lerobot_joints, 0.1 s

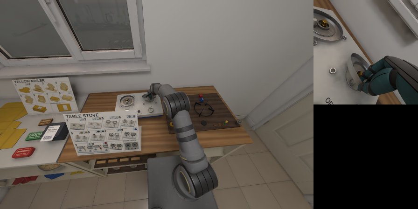R joints -15 48 -4 76 11 20 -9, 642 143 126, -1 0 -100, 97 24 0, 0, tips 11 34 105, 19 46 105, 2 45 105. Torso joints 585. Base. Head -6 49. Camera 18 152 754, 66 -7 -75, -10 -100 0
{"j1.pos": -14.8, "j2.pos": 47.7, "j3.pos": -4.0, "j4.pos": 75.7, "j5.pos": 10.6, "j6.pos": 20.2, "j7.pos": -9.3, "grip.pos": 0, "thumb_x.pos": 10.8, "thumb_y.pos": 34.4, "thumb_z.pos": 104.6, "index_x.pos": 18.5, "index_y.pos": 46.1, "index_z.pos": 105.5, "middle_x.pos": 1.8, "middle_y.pos": 44.9, "middle_z.pos": 105.0, "t1.pos": 584.9, "forward.pos": 0.0, "left.pos": 0.0, "turn_left.pos": 0.0, "pan.pos": -5.7, "tilt.pos": 48.8}

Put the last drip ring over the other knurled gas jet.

{"j1.pos": -14.4, "j2.pos": 49.3, "j3.pos": -3.4, "j4.pos": 76.7, "j5.pos": 10.8, "j6.pos": 17.3, "j7.pos": -9.8, "grip.pos": 0, "thumb_x.pos": 12.5, "thumb_y.pos": 49.3, "thumb_z.pos": 99.2, "index_x.pos": 17.2, "index_y.pos": 36.2, "index_z.pos": 101.5, "middle_x.pos": 4.1, "middle_y.pos": 34.1, "middle_z.pos": 98.5, "t1.pos": 585.0, "forward.pos": 0.0, "left.pos": 0.1, "turn_left.pos": 0.0, "pan.pos": -5.7, "tilt.pos": 48.7}
